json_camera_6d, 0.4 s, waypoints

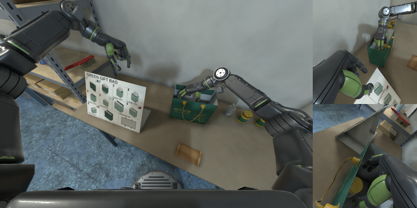R 190 -14 631, -11 72 68, -97 -24 9, 75, tips 15 2 124, 24 92 125, 6 91 125, -10 40 66, -21 39 60. L -148 -171 470, 22 86 45, -85 40 -34, 15, tips 15 -26 125, 15 -68 126, 6 -44 74, -10 -40 66, -21 -39 59. Base. Head 0 50. Camera 1413, 0 -64 -77
{"right": {"position": [0.190, -0.014, 0.631], "rotation": [-0.231, 0.646, -0.727, -0.966, -0.240, 0.094], "gripper": 0.075, "thumb": [0.015, 0.002, 0.124], "index": [0.024, 0.092, 0.125], "middle": [0.006, 0.091, 0.125], "ring": [-0.010, 0.040, 0.066], "little": [-0.021, 0.039, 0.060]}, "left": {"position": [-0.148, -0.171, 0.470], "rotation": [0.478, 0.306, -0.823, -0.849, 0.401, -0.344], "gripper": 0.015, "thumb": [0.015, -0.026, 0.125], "index": [0.015, -0.068, 0.126], "middle": [0.006, -0.044, 0.074], "ring": [-0.010, -0.040, 0.066], "little": [-0.021, -0.039, 0.059]}, "base": [0.000, 0.000, 0.000], "head": [-0.001, 0.871]}

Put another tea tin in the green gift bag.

{"right": {"position": [0.214, -0.083, 0.550], "rotation": [-0.327, 0.613, -0.719, -0.938, -0.304, 0.167], "gripper": 0.075, "thumb": [0.015, 0.002, 0.124], "index": [0.024, 0.092, 0.125], "middle": [0.006, 0.091, 0.125], "ring": [-0.010, 0.040, 0.066], "little": [-0.021, 0.039, 0.060]}, "left": {"position": [-0.148, -0.171, 0.470], "rotation": [0.478, 0.306, -0.823, -0.849, 0.401, -0.344], "gripper": 0.015, "thumb": [0.016, -0.026, 0.125], "index": [0.015, -0.068, 0.126], "middle": [0.006, -0.044, 0.074], "ring": [-0.010, -0.040, 0.065], "little": [-0.021, -0.040, 0.060]}, "base": [0.000, 0.000, 0.000], "head": [0.000, 0.871]}
